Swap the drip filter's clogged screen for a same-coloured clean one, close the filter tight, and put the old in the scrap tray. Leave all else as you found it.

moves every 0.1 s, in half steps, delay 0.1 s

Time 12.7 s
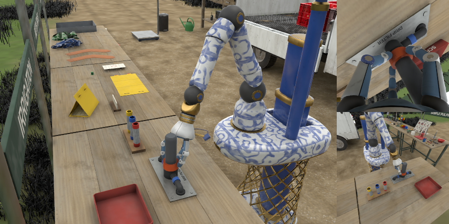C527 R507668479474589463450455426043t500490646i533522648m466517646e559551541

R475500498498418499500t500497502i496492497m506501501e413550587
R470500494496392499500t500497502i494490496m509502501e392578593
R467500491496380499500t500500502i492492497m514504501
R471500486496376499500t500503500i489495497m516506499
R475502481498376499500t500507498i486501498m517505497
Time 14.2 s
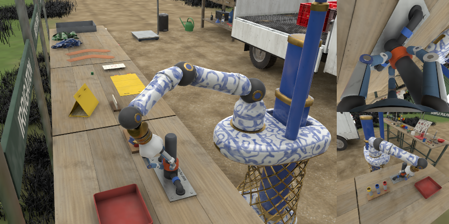C527 R497668471542589520580454538043t500489645i534524648m467515645e516600525

Rt500498501i496490497m503504501
Rt500489500i508502500m488508501
Rt500491498i513507499m486509501
Rt500491497i513515500m485508500
Rt500489499i510513499m490504499
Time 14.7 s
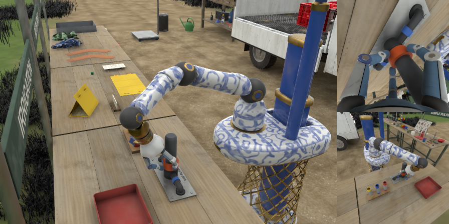C527 R498668471541589520580454539058t500482646i540523648m460522647e516600525

Rt500493501i502502499m498502499
R500500500t500496502i498495499
Rm503500500
Ri498495500m502500500
hold
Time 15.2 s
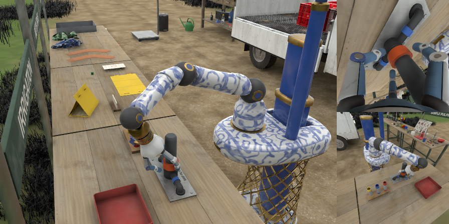C527 R498668471542589520580454539074t500473646i547529647m453526646e516600525

hold
R498500508500528500500
R495500515500560500500
R496498526500592500500
R500496527500608500500
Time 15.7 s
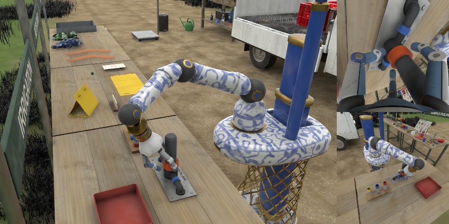C527 R497668473545589508588454515072t500473646i546526647m454526647e515598531

R507496530500618500500e521436623
R512496529500620500500
R519496525498622499500
R522496522498622499500
R526498517500622500500
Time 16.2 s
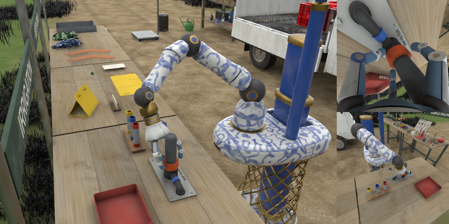C527 R500667478529589464556454431072t500473646i546526647m454526647e523580558

R528498511501622498500
R530500504501620498500
R530502499502614501500
R520500496502590501500
R512496496499564502500
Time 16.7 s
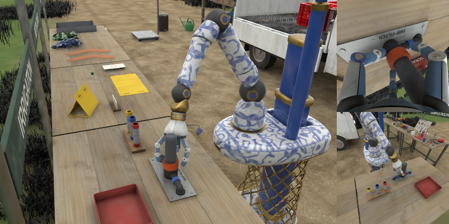C527 R506668479483589458468454417072t500473646i546526647m454526647e549555552

R508498496500548500500
R511498493502544501500e552484437
R509500490502546501500e553490433
R509500492502546501500
R507498492500546500500
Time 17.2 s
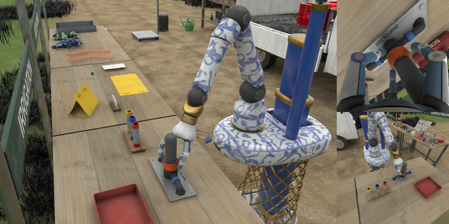C527 R508668478467589469435454440072t500473646i546526647m454526647e565549535

R505498491500544500500
R503498490502546501500e546506442
R503498490502546501500e541510446
R502500486501558503500e544516437
R501500477501588503500
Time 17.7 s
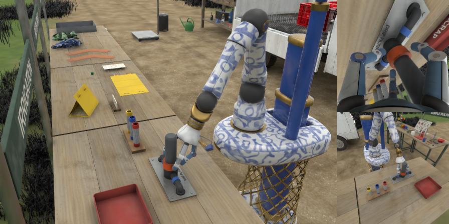C527 R509667476457589484416455471072t500473646i546526647m454526647e577550520

R499498470503610503500
R495498469501620503500
R490500472499620502500
R485502474500620500500
R480504479500620500500
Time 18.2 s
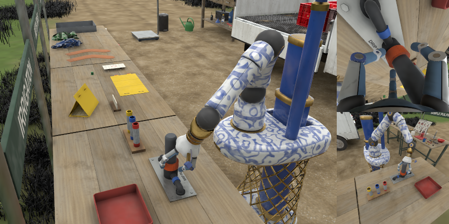C527 R508667470463589528430454555072t500473646i546526647m454526647e585563495

R475504486500618500500
R471504491500620500500
R470502496500620500500
R472502503500610500500
R476500509500594500500
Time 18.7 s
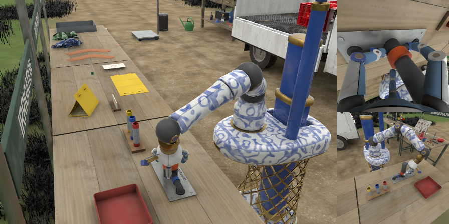C527 R502668467507589546515454587072t500473646i546526647m454526647e566586480

R482500509498566499500
R492500506498532499500
hold
hold
hold
